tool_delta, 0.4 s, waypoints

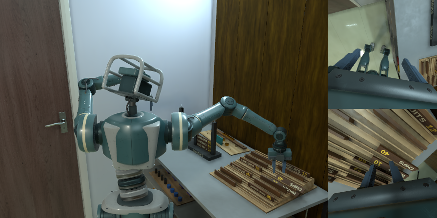R 597 808 1353, 7 100 -1, 97 -7 -24, 36. L -143 549 1635, 0 100 0, 100 0 2, 110. Base. Camera 918, 0 32 95, 100 1 0

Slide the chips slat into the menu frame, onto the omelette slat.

R474526495509498584500 L500500500 B500500500
